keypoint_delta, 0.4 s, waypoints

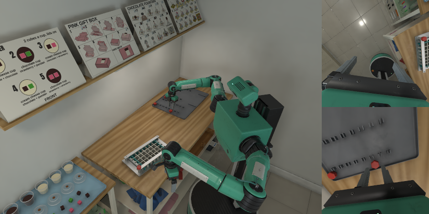R 120 1261 1743, 0 100 0, 74 0 -67, 35. L 67 1009 761, 0 100 0, -25 0 97, 110. Base. Camera 1329, 1 59 81, 100 -2 0

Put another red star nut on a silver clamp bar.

R499542500500500500500500501
